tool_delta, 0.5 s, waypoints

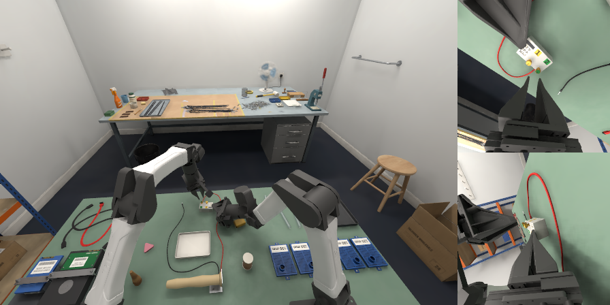R -66 633 515, -88 41 24, 40 91 -10, 0. L -127 608 541, 6 99 15, -85 13 -51, 17. Camera 664, 0 56 83, 100 0 0

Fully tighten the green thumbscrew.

R500500500500500500500 L509498500483486461500
